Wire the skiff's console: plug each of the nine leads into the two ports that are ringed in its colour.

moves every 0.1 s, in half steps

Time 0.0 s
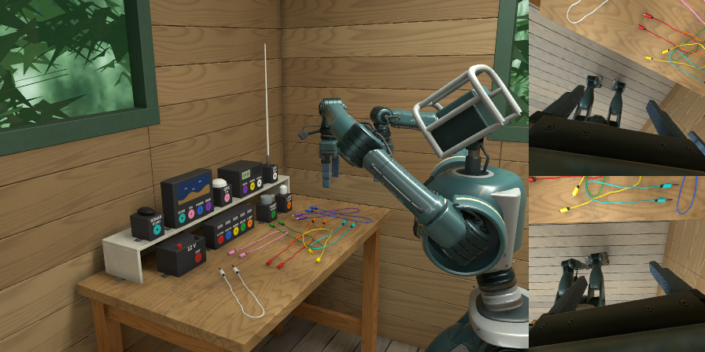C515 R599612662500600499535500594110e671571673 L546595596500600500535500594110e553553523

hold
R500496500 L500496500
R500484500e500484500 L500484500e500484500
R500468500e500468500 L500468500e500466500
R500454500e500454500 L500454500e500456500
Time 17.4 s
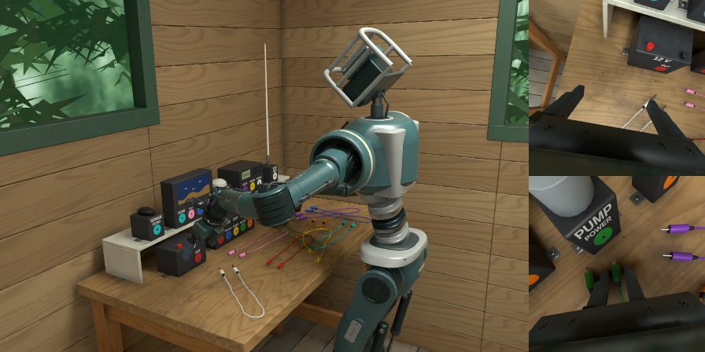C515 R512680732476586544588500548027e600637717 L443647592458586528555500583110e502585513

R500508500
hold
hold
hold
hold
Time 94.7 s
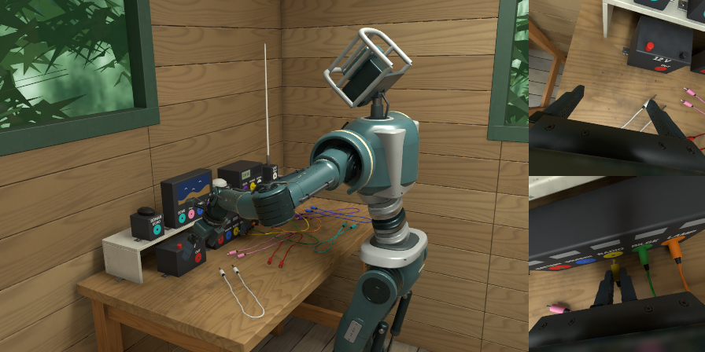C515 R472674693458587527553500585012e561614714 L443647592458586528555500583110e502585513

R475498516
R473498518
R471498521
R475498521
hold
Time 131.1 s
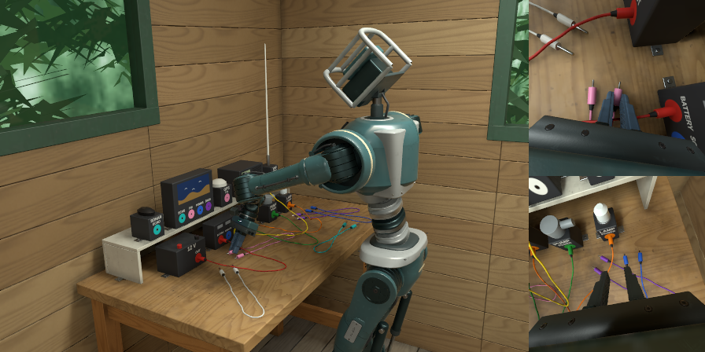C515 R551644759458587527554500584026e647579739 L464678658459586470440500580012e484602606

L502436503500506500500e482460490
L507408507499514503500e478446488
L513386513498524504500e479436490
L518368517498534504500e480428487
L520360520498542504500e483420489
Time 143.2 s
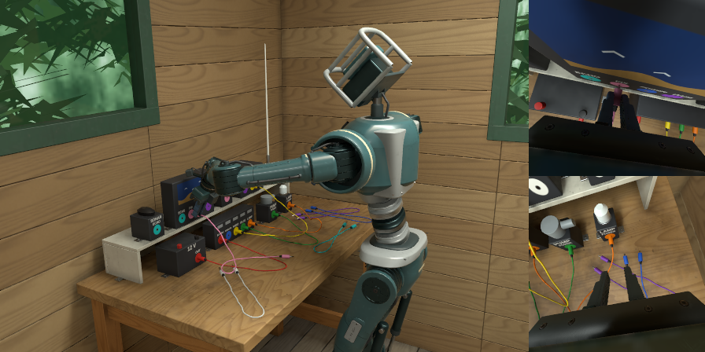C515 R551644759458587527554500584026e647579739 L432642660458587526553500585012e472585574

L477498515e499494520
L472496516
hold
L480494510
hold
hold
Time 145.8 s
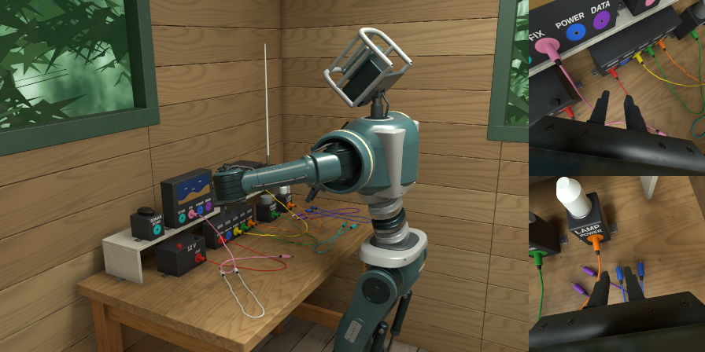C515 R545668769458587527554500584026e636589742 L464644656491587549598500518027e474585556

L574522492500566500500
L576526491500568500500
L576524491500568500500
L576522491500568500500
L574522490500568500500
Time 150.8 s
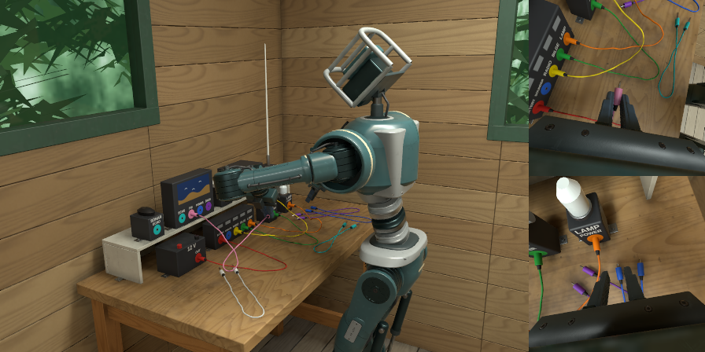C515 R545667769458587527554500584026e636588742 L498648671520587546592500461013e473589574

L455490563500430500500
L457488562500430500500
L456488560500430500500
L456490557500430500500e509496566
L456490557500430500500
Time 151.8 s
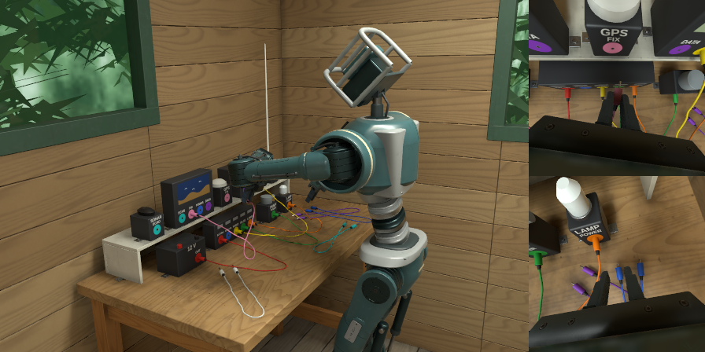C515 R545667769458587527554500584026e636589742 L474643700464587534568500573013e481589609

L458498530500464500500
L468500521500480500500
R500500500 L482502512500492500500
L491502504
hold
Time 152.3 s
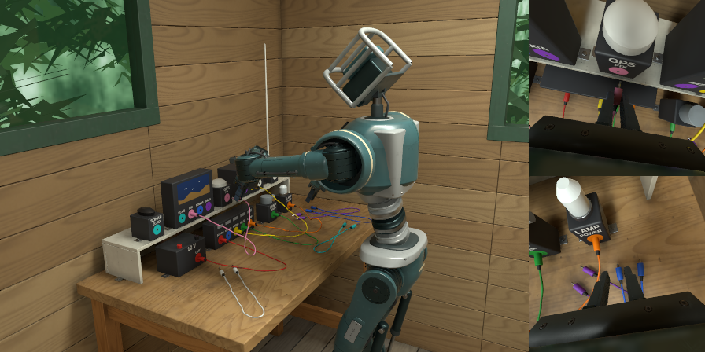C515 R545667769458587527554500584026e636589742 L467643705458587527554500584013e485588616

hold
L494500499500498500500
L489500498
L486498500
L483498504
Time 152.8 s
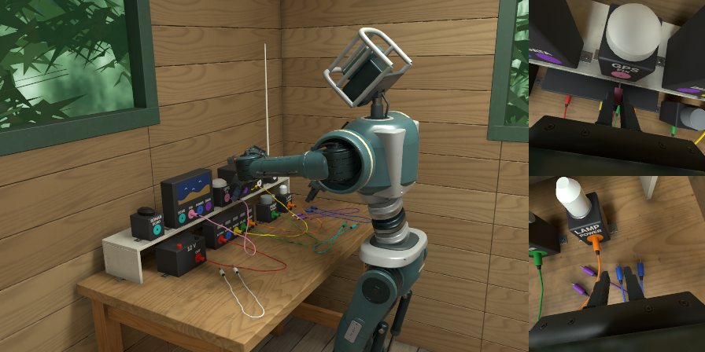C515 R545668769458587527554500584026e636589742 L465643705458587526553500585013e485588616

L481498508
L479500511
L477500513
L477500513501498502500
L473500513
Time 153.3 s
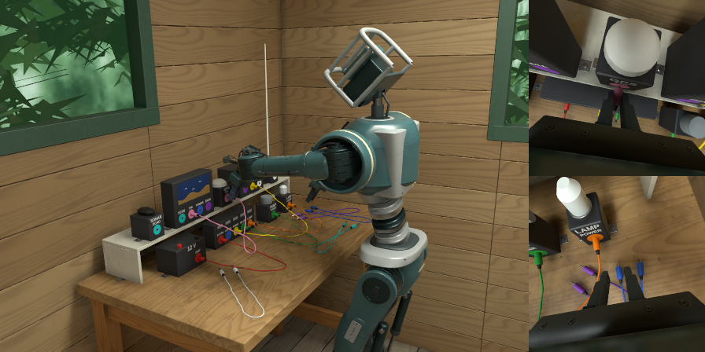C515 R545667769458586527554500584026e636589742 L461642707458587525553500585013e487588619

L470500513
L470500513
hold
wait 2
R497512502 L484500505
R497522502500502500500 L491500504
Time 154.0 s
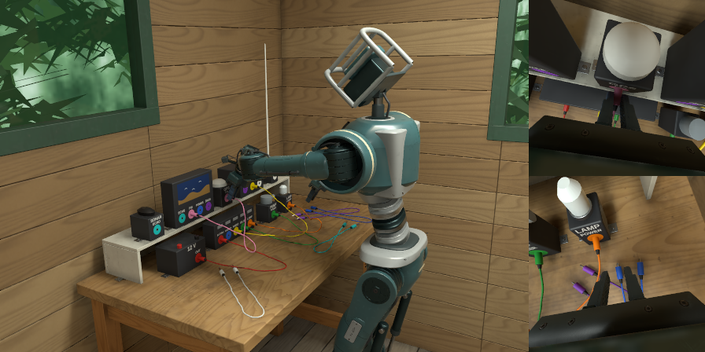C515 R545668769458586527554500584026e636589742 L460642708459588525553500585013e488588620

R497538502 L496500501
R497548502500502500500 L500500500
R497552502 L500500500501500502500
R498546501
R501534502
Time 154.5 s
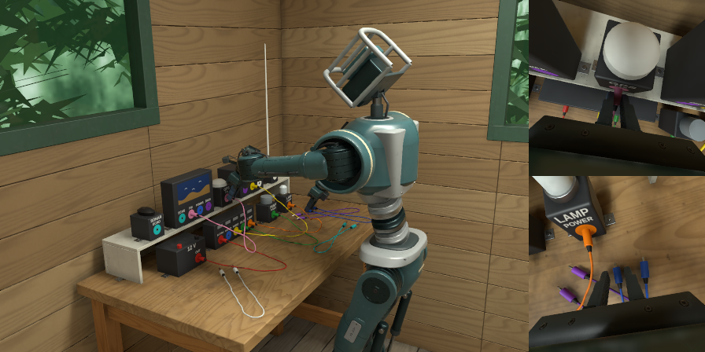C515 R545679770458587527555500583026e632594743 L460642708457587526552500585013e487589619

R500520500500500500473 L500500500500500500514
hold
R500510500
hold
hold
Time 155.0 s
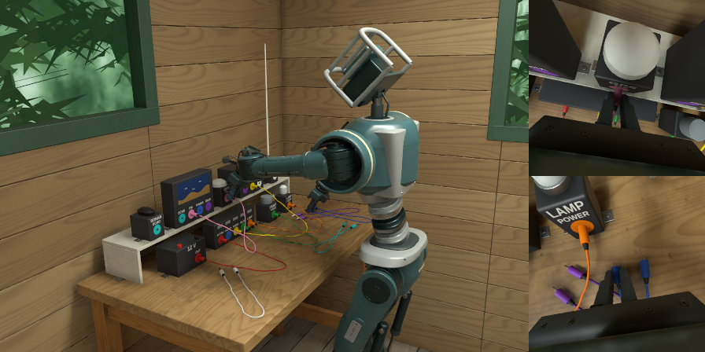C515 R545681770458586528555500583012e632595743 L460643708457586526553500585013e487589619

hold
hold
hold
L500500500
R499502498 L505496497
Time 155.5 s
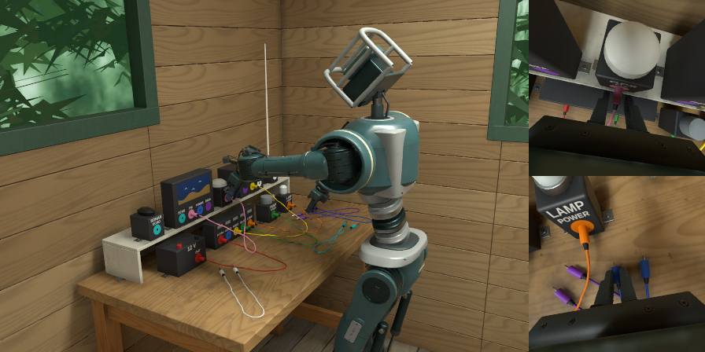C515 R545681770458586528555500583012e632595743 L460642707457586526552500585027e487589619

R499488498 L512488492
R501462497 L528474481e483482478
R502430499 L544464469e478478469
R501400494500498500500 L549464447e469480453
R499378491500496500500 L541472428e464484438
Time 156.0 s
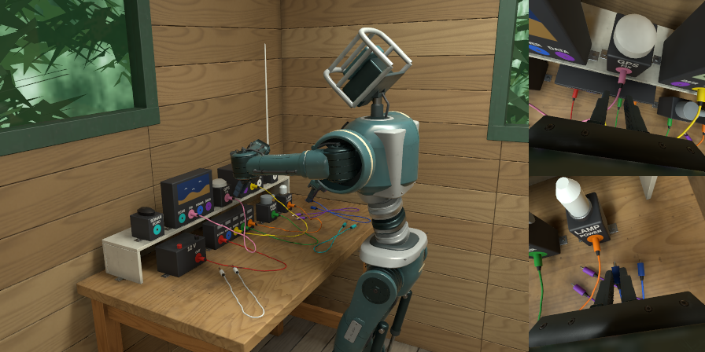C515 R545664769458586527554500584012e636589742 L470635699457586527553500585027e482585612

R498362487499494498500 L518486407
R499354484499492498500 L496498392
R501348483500492500500 L478510378
R501348483500492500500 L467514373e471500371
R501348483500492500500 L462516372499502498500
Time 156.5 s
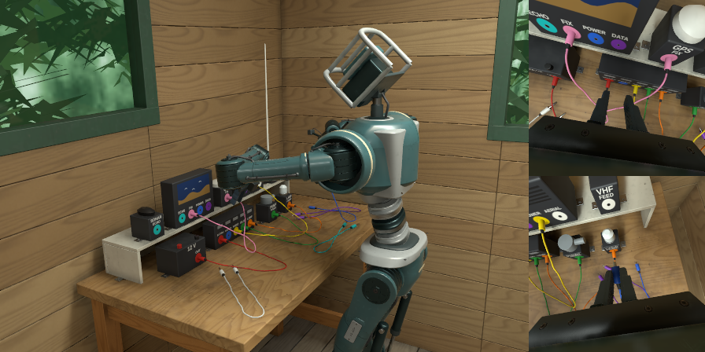C515 R545626765456587524549500587012e644580741 L467635670457586527553500585027e473584586

R500348481500492500500 L460516373
R500350471502490503500 L462516372
R499354462503486508500 L463516374e518494366
R502356451505482511500 L463516374e529490373
R503358443505480516500e489478505 L461514375e540492376
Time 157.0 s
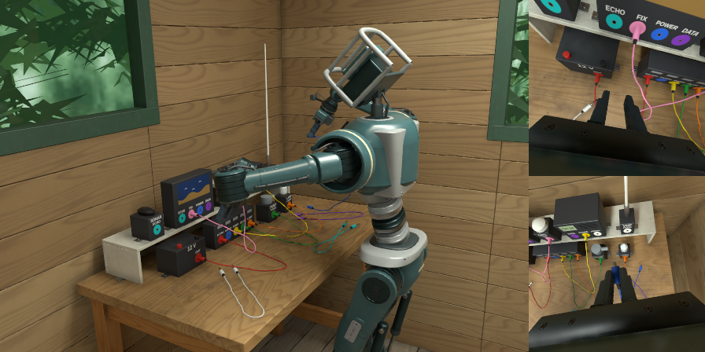C515 R545587756448583521538500593012e642575741 L457639636458587527554500584027e476584551

R502360437507478517500e483476507 L463514374e551490378
R502360434507478517500 L463514374e561488386
R501360432505478518500 L463516374e568484396
R501360432503478519500 L462514377
R502360434503476519500 L464512387
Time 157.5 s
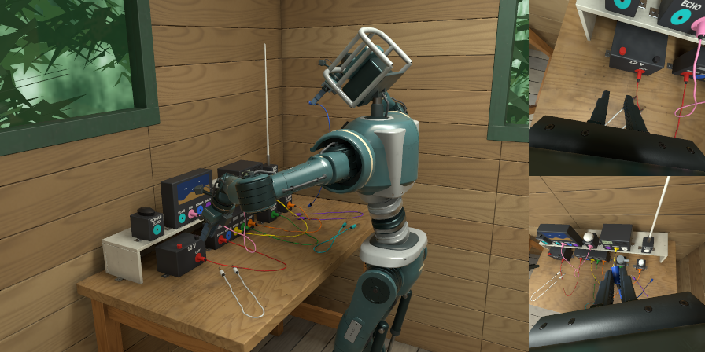C515 R546550738432572513519500598012e633568744 L447643604458587527554500584027e492580522

R501362432502476518500 L471510404
R496372428502480518500e433440501 L478508430
R488388419501484516500e438434493 L488506456
R475416411500488512500 L494502480
R461444401500490507500
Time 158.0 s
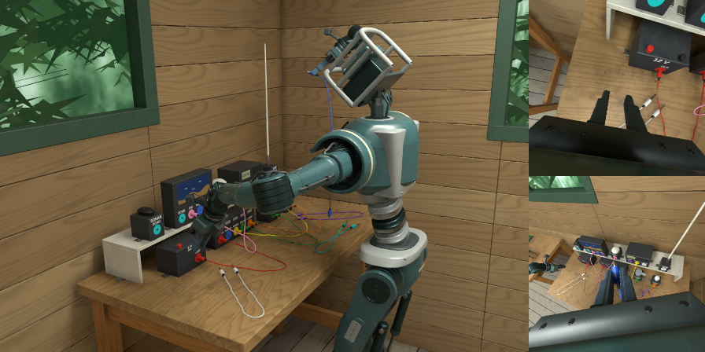C515 R543521717422563502503500600012e616553744 L444644590458587527554500584027e502578513

R449468393
R443480387499498503500
R440484384499498503500 L500500500
R443484384e434442457
R448486395
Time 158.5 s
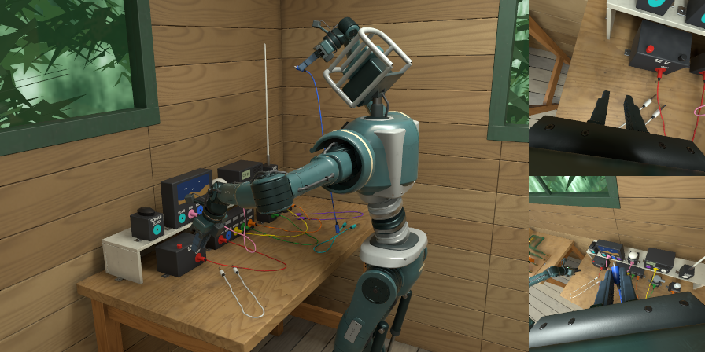C515 R529516687421562501501500600012e597538736 L443644590458587527553500585027e502578513

R456488411500498500500
R467492438 L500500500
R479496461
R492498484
hold
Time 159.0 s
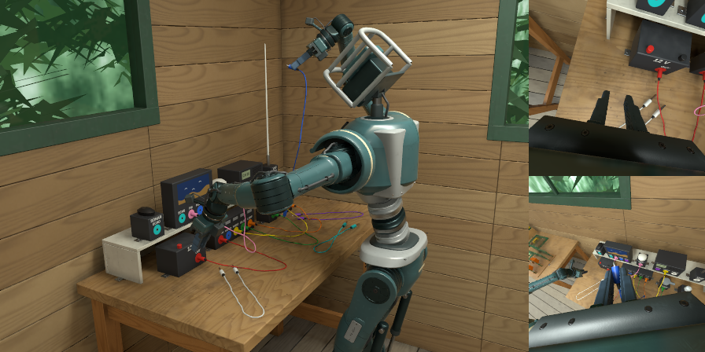C515 R522515675421562500500500600012e588530728 L443644590458587527553500585027e502578513

hold
hold
hold
hold
hold
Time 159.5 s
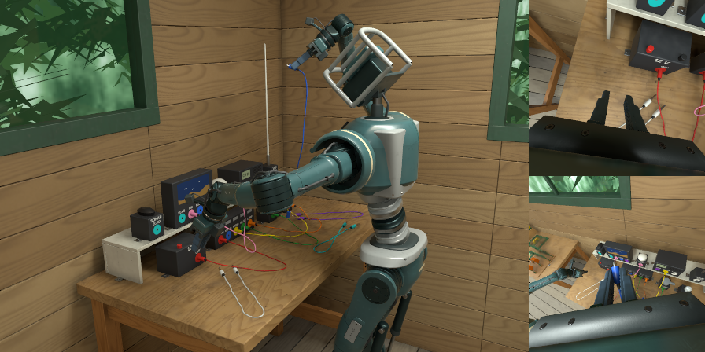C515 R523515675421562500500500600012e588530728 L443644590458587527553500585027e502578513

hold
hold
hold
hold
hold
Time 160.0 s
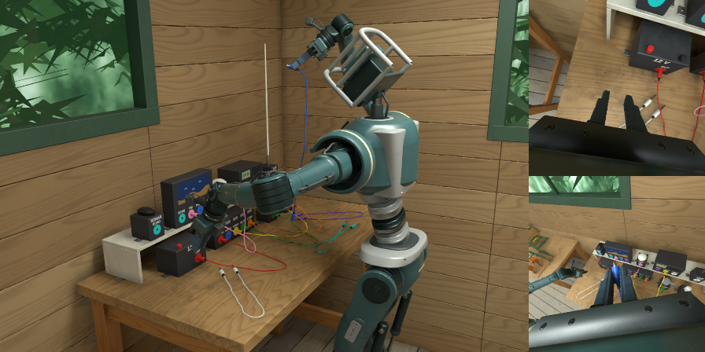C515 R523515675421562500500500600012e588531728 L443644590458587527553500585027e502578513

hold
hold
hold
hold
hold
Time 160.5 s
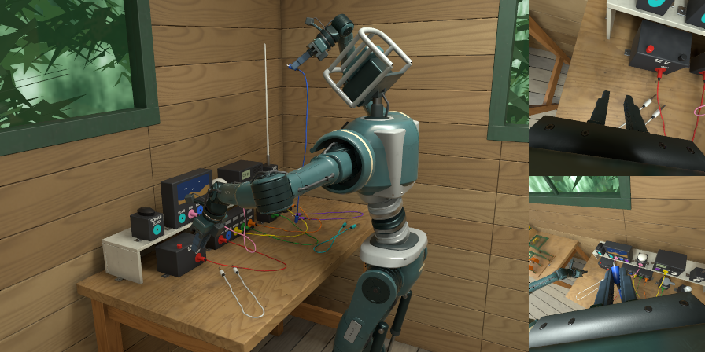C515 R523515675421562500500500600012e588531728 L443644590458587527553500585027e502578513

B500503500
B500510500
B500519500
B500526500
B500530500
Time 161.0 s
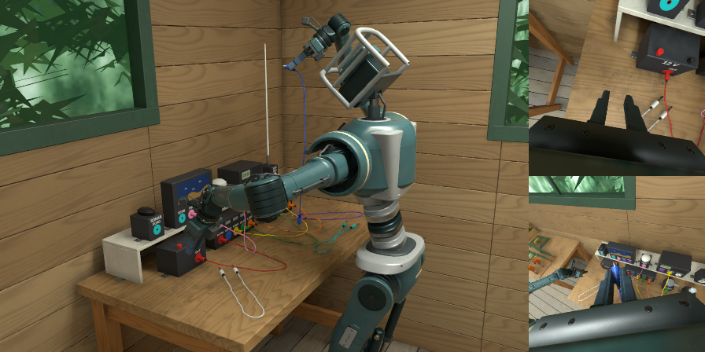C515 R518515668421561500500500600012e584531722 L439644583458587527553500585027e498578507

B500530500
B500527500
B500521500
B500514500
hold
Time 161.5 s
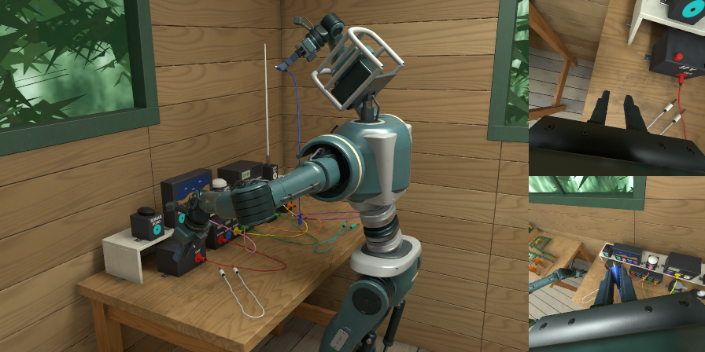C515 R511515658421562500500500600012e577530711 L433644574458587527553500585027e491578496

hold
hold
hold
hold
hold
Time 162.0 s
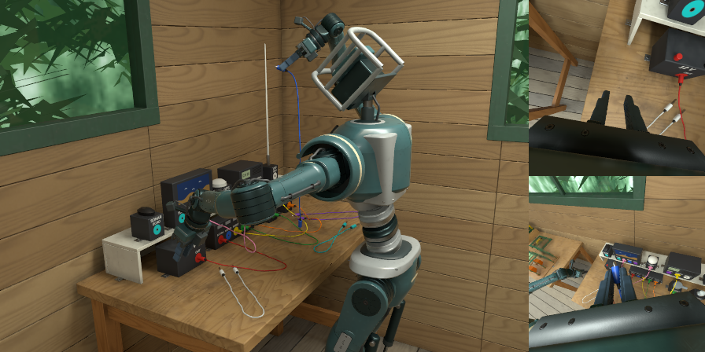C515 R512515659421562500500500600012e577531711 L433644574458587527553500585027e491578496

hold
hold
hold
hold
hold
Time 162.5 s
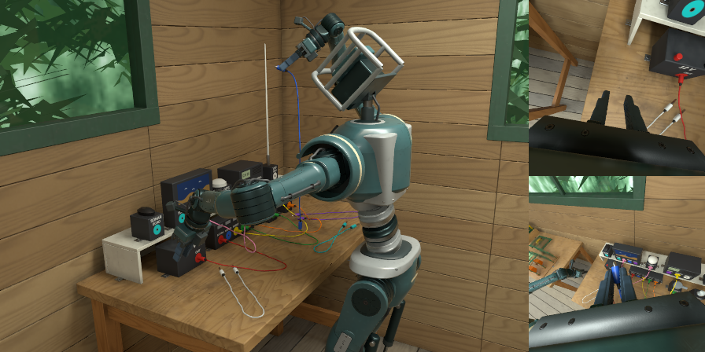C515 R512515659421562500500500600012e577531711 L433644574458587527553500585027e491578496

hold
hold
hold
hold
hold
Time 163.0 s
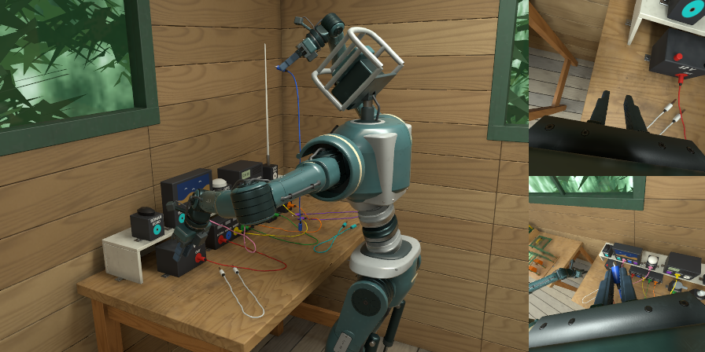C515 R512515659421562500500500600012e577531711 L433644574458587527553500585027e491578496

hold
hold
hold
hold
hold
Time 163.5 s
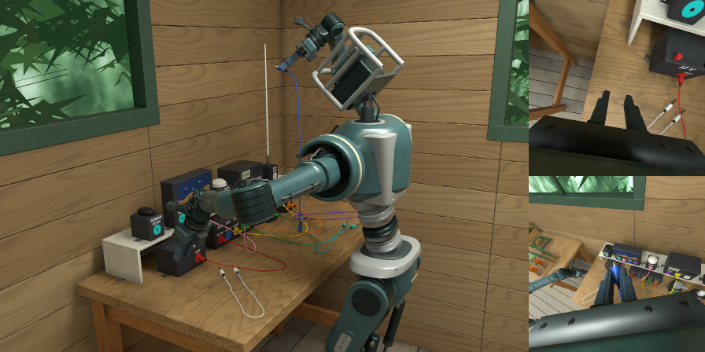C515 R512515659421562500500500600012e577530711 L433644574458587527553500585027e491578496

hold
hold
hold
R496516501500502500500
R489536502501504497500
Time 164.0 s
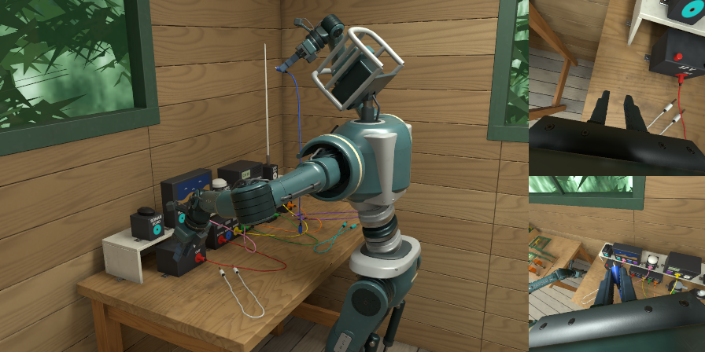C515 R511517659421562501501500600012e577531712 L433644574458587527553500585027e491578496

R480568506499506496500
R469598508498508494500
R459624510499512491500
R448638512500516488500
R439640513498518487500e469546511
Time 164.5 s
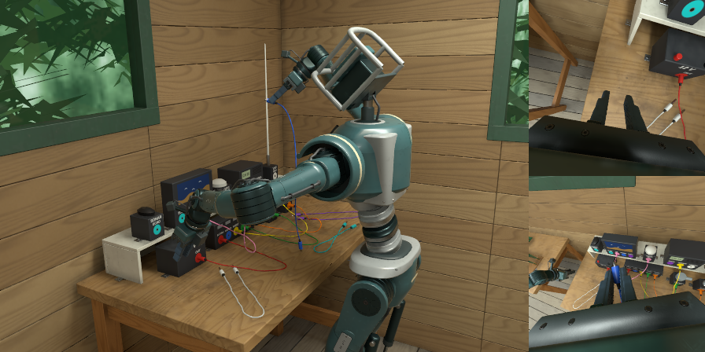C515 R501546662427567509512500599012e572542717 L433644574458587527553500585027e491578496

R433640515498518487500
R429638515497518488500
R428638514497518488500
R427636509497520488500
R428636504497520488500e441550476
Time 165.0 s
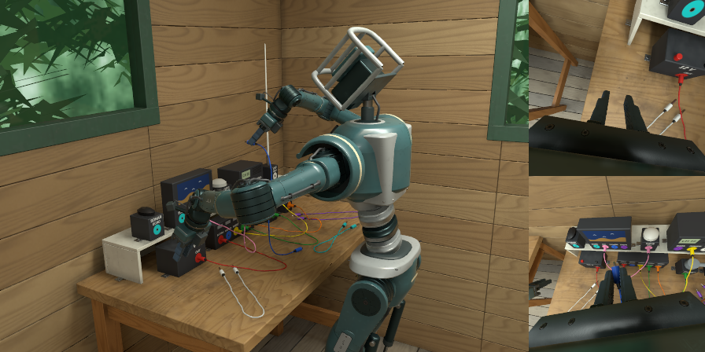C515 R483582665437576519529500596012e560556716 L433644574458587527553500585027e491578496

R431636493496522486500e439548468
R432636484494522487500
R433638477493522486500
R434636476494522487500
R432630480494520487500e441564438
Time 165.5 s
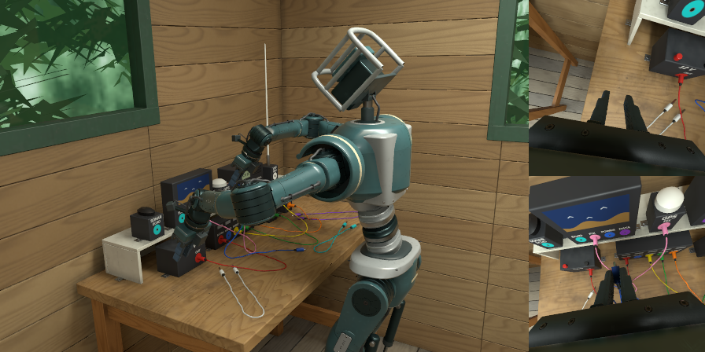C515 R466618660452584526547500588012e543571705 L433644574458587527553500585027e491578496

R429622489493518490500e449556437
R423604510496514493500
R422584527496508498500
R429560537
R440540537
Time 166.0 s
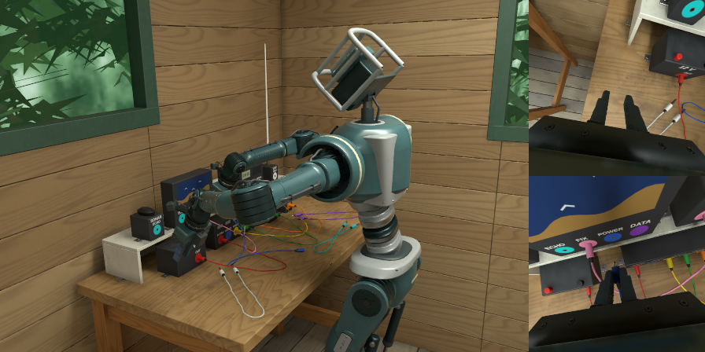C515 R447641665458587527554500584012e534584691 L433644574458587527553500585027e491578496

R458520527
R475506516
R488498508
hold
hold
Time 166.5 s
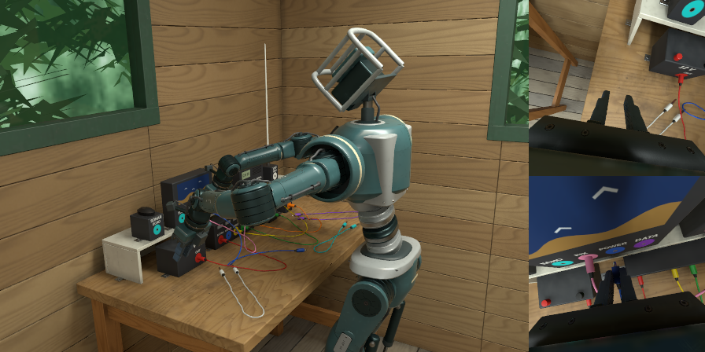C515 R443643667457586527554501584012e532586688 L433644574458587527553500585027e491578496

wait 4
R499500503
hold
hold
hold
R499500506
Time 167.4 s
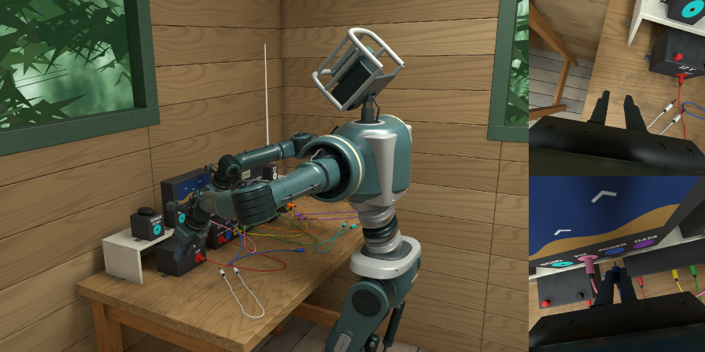C515 R442643668457586527554500584012e532586688 L433644574458587527553500585027e491578496

R497502509
R492502513
R487502513
R479500516
R475498516
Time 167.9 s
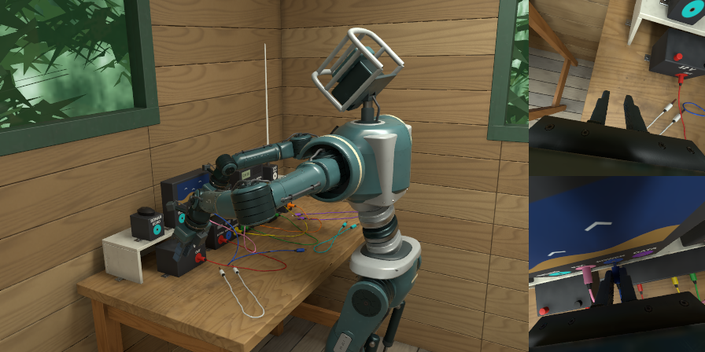C515 R439643671458587526554501584012e532587687 L433644574458587527553500585027e491578496

R473498518
R472500523
R480500520
hold
R483500518503500505500
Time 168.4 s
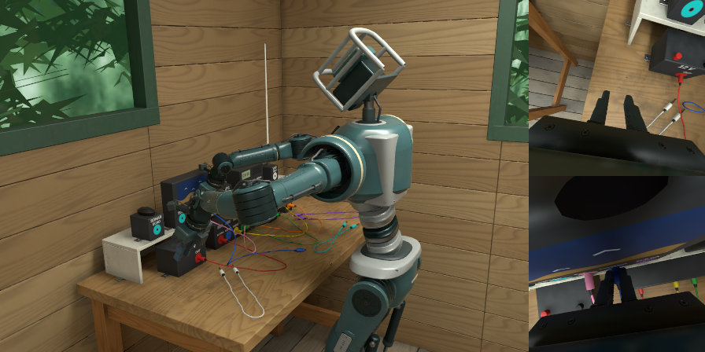C515 R437643672459588525553500585012e530587683 L433644574458587527553500585027e491578496

hold
hold
R489500512
R493500507e501494504
R496500505e502494506
R498500504502502503515e503494505
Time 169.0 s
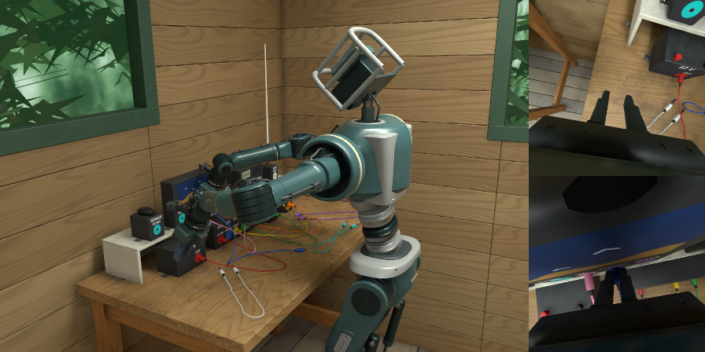C515 R437643673458587526553500585012e531586684 L433644574458587527553500585027e491578496

R499500503
hold
hold
L501500502
R505496497 L508502509500506500500
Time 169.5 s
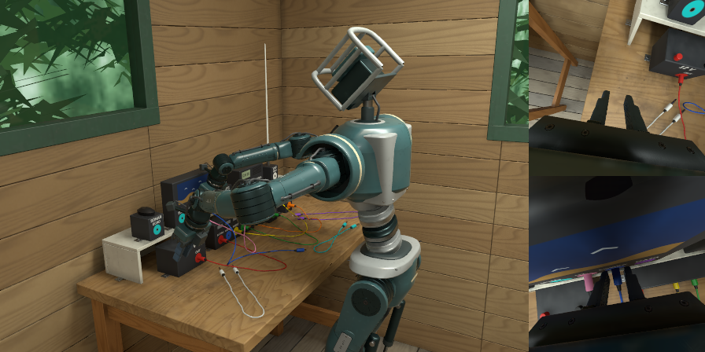C515 R437643673458586527554500584027e531586684 L433644574458587527553500585027e491578496

R513488491 L519504518500514500500
R528474481 L536508536500528500500
R545466473 L554514553500542500500
R563464476 L570518571500554500500
R576468488 L579520577500560500500
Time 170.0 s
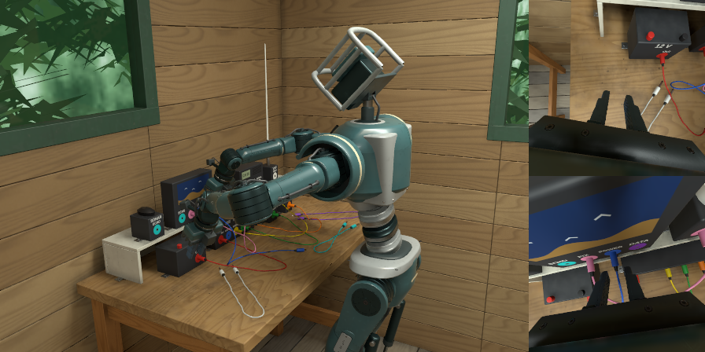C515 R446636668457586527554500584027e534583692 L444647585467587537575500566027e489579498

R586482515e547482572 L581520581500562500500
R592494542 L584520581500564500500
R596506566 L583518579500564500500
R595512579 L584520577500562500500
R596514585e596500578 L584520577500562500500e452518562
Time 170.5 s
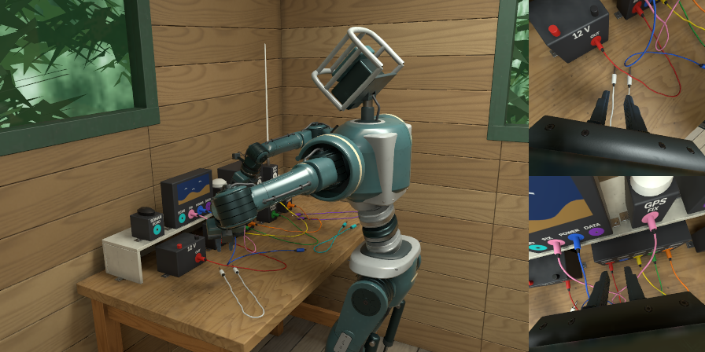C515 R470635679457586527554501584027e551581713 L465652606492587549599501515027e479584508

R595514586e605494572 L584520577500564500500
R595514586 L583518575502564499500
R595514586 L584520574501564497500
R594514585 L584518574500562500500
R594514585e618496530 L583518572500562500500
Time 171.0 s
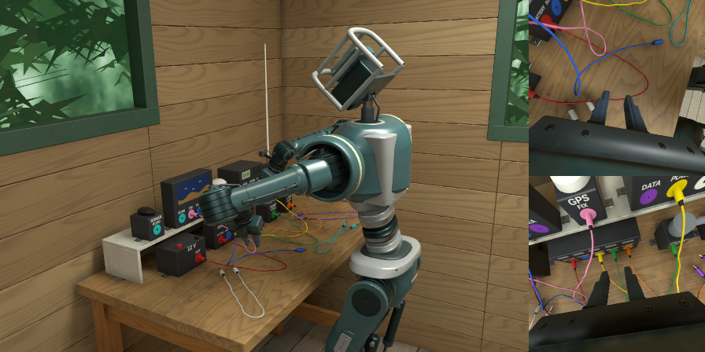C515 R494638702457587526554501584027e581581728 L487657626521587545591500458027e468590530

R594512585e624492522 L583520572500562500500
R593510583e625490512 L580520572500562500500
R593512583 L581520569500564500500e491522621
R594512585 L581518569502564499500e503522625
R594512585 L579518570503562501500e516524626
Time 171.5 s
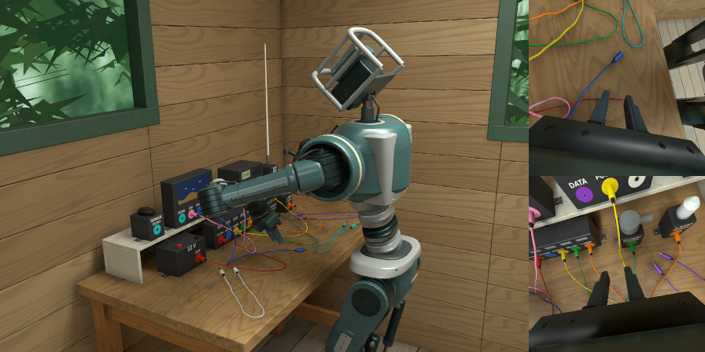C515 R519641724457587526554501584027e613579730 L508663645542587526554500416027e464597561

R591514581 L577520567501560502500e527522628
R583512575 L571516561500556500500
R572510565 L560514552500548500500
R552506547 L544510538502536499500
R531504530 L525506524502522499500
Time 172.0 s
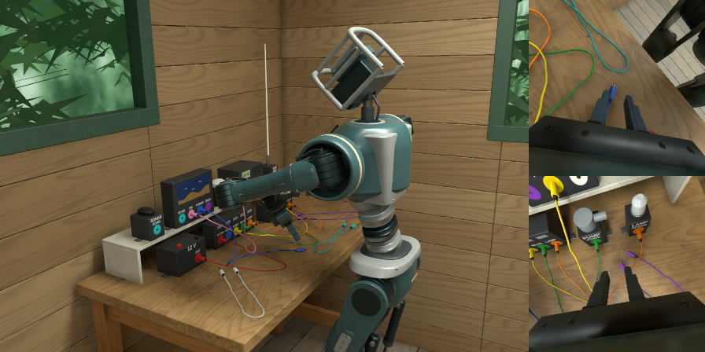C515 R539644742458587526554501584027e635578723 L525667659550587505510500401027e472602589

R513502513 L509502511
hold
L500500500501500502500
hold
hold
